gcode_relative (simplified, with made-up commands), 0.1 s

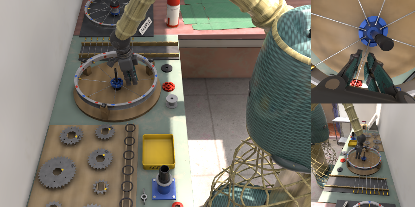R 694 -204 65, -15 -3 -99, 18 -98 0, 17. Base. Camera 375 949 1130, 12 -69 -72, -98 -18 0

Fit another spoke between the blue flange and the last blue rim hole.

G91 G1 X-0.7 Y-0.5 Z3.6
